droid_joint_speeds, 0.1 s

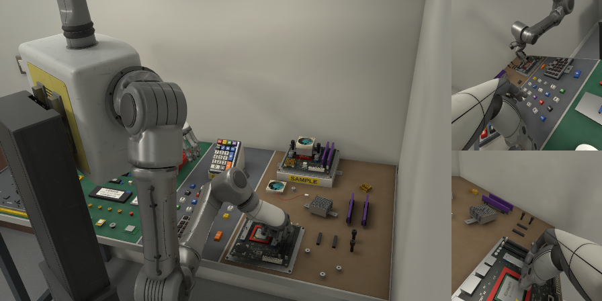R joints -17 14 -33 120 -35 -91 94, 376 -263 31, 15 7 -99, 45 -89 0, 0, tips 18 40 123, 19 63 124, 7 49 67, -12 47 60. L joints 27 72 -65 139 58 -42 -11, 378 193 133, 0 0 -100, -14 99 0, 104, tips 9 10 133, 25 -112 135, 7 -113 135, -11 -113 131. Torso joints 906. Base. Camera -307 -903 880, 54 67 -51, 75 -66 -7

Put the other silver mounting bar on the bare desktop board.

[0.00, 0.00, 0.00, 0.00, 0.00, 0.00, 0.00, 0.98, 0.000, -0.025, 0.005, -0.004, 0.021, 0.005, 0.000, 0.000, 0.000, 0.000, 0.000, 0.000, 0.00, 0.00, 0.00, 0.00, 0.00, 0.00, 0.00, 0.00, 0.000, 0.000, 0.000, 0.000, 0.000, 0.000, 0.000, 0.000, 0.000, 0.000, 0.000, 0.000, 0.000, 0.000, 0.000, 0.00]
